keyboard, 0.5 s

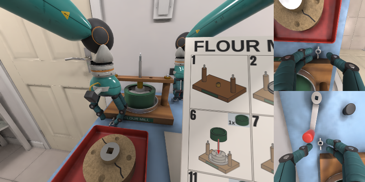R 200 205 415, 3 100 0, -13 1 -99, 35, tips 0 -27 145, 12 25 146, -12 26 147. L -91 207 248, 0 100 1, -99 0 16, 36, tips 0 27 146, 12 -26 147, -12 -26 146. Base. Head -14 24. Camera 1065, 0 41 91, 100 0 0

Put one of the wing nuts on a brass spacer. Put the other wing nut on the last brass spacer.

R> f20 w1 x9 thumb 0 4 1 index 0 -6 0 middle 0 -6 0 L> f18 x12 thumb 0 -6 0 index 0 5 0 middle 0 5 0
